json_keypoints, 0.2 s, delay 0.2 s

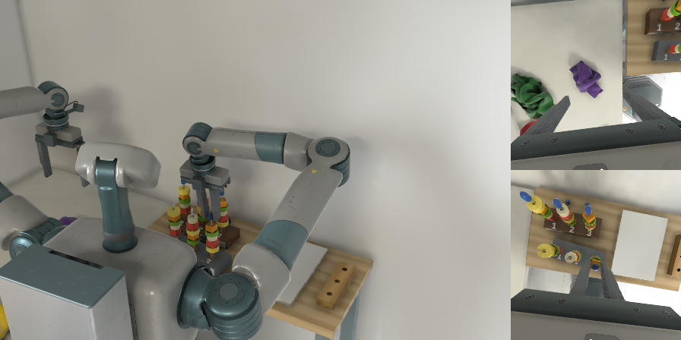R 507 43 184, 17 -1 -98, -3 -100 0, 26. L 446 495 229, 0 0 -100, 0 -100 0, 128. Base. Camera -693 -616 1090, 80 35 -49, 40 -91 1
{"right": {"points": [485.8, 43.7, 302.4, 507.5, 66.0, 184.3, 506.0, 20.2, 184.2]}, "left": {"points": [446.6, 495.1, 349.2, 446.4, 420.9, 229.3, 446.3, 568.9, 229.1]}, "base": [0.0, 0.0, 0.000]}

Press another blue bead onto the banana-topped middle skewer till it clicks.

{"right": {"points": [538.3, 58.6, 364.0, 560.7, 80.0, 245.8, 557.6, 34.3, 245.8]}, "left": {"points": [446.5, 495.1, 349.1, 446.2, 420.9, 229.3, 446.0, 568.9, 229.0]}, "base": [0.0, 0.1, 0.000]}
